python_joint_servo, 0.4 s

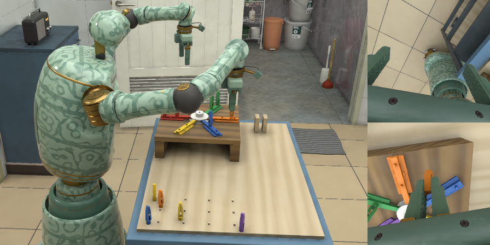R joints 122 34 -85 78 -130 135 7, 592 -216 193, -1 0 -100, -20 -98 1, 9. L joints 144 50 -110 94 157 -123 84, 526 298 216, -1 0 -100, 0 -100 0, 110. Torso joints 185. Base. Camera 99 -1628 864, 19 87 -44, 98 -21 1
right.servo_j([2.121, 0.600, -1.484, 1.370, -2.271, 2.364, 0.123])
right.gripper.move(0.009)
left.servo_j([2.518, 0.881, -1.919, 1.648, 2.741, -2.146, 1.471])
left.gripper.move(0.110)
torso.move(0.185)
base.move(0.000, 0.000, 0.000)

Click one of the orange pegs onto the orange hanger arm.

right.servo_j([2.089, 0.411, -1.466, 1.176, -2.295, 2.320, 0.241])
right.gripper.move(0.000)
left.servo_j([2.518, 0.880, -1.919, 1.648, 2.742, -2.146, 1.472])
